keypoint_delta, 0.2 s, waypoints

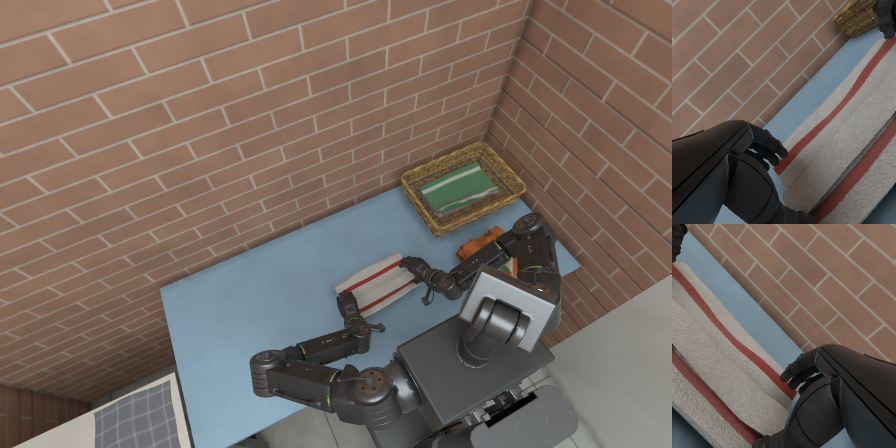R 167 1287 573, -22 94 26, -60 -34 72, 61, tips 13 2 104, 17 76 105, 4 75 105, -11 76 103, -23 76 91. L -42 1288 459, -9 94 33, 25 34 -91, 60, tips 13 -3 104, 17 -76 105, 3 -75 105, -11 -76 103, -23 -77 91. Base. Camera 1328, -6 85 52, 100 7 0

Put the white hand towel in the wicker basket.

R500500500497499504503502497t500501500i501501500m500500500r500501500l500500500 L500500500501502496499498504t500501500i500500500m500500500r500499500l500500501 B500500500
